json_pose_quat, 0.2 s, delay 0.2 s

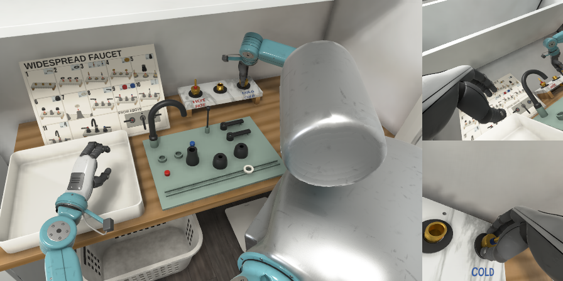R 545 -536 89, 0 0 -100, 46 -89 0, 30, tips 14 24 125, 22 67 125, 4 71 125. L 588 109 148, 35 -78 -52, -37 39 -84, 40, tips 15 -19 124, 21 -75 125, 4 -74 125. Base. Camera 81 375 709, 40 -60 -69, -82 -57 2
{"right": {"position": [0.545, -0.536, 0.089], "rotation": [0.002, 0.971, 0.239, -0.001], "gripper": 0.030, "thumb": [0.014, 0.024, 0.125], "index": [0.022, 0.067, 0.125], "middle": [0.004, 0.071, 0.125]}, "left": {"position": [0.588, 0.109, 0.148], "rotation": [0.061, -0.259, 0.831, -0.489], "gripper": 0.040, "thumb": [0.015, -0.019, 0.124], "index": [0.021, -0.075, 0.125], "middle": [0.004, -0.074, 0.125]}, "base": [0.000, 0.000, 0.000]}

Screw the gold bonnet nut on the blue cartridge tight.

{"right": {"position": [0.543, -0.536, 0.090], "rotation": [0.001, 0.938, 0.347, 0.001], "gripper": 0.042, "thumb": [0.015, 0.018, 0.125], "index": [0.021, 0.075, 0.125], "middle": [0.004, 0.075, 0.125]}, "left": {"thumb": [0.014, -0.019, 0.124], "middle": [0.004, -0.075, 0.125]}}
